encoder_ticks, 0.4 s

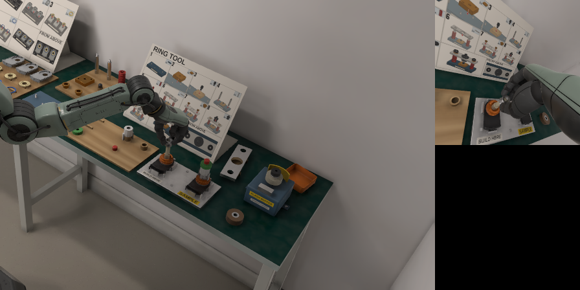R joints 7 28 83 7 -73 -9, 762 -37 908, 3 2 -100, 100 5 4, 15, tips 20 39 149, 31 73 150, 8 73 150, -14 51 67. Torso joints 672. Camera 172 -1151 1863, 46 65 -60, 87 -45 18
2126,2366,2993,2128,1222,1947,15,20,39,149,31,73,150,8,73,150,-14,51,67,672

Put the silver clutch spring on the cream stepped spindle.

2128,2353,2959,2136,1271,1937,0,20,51,145,30,66,148,8,67,148,-14,51,67,672
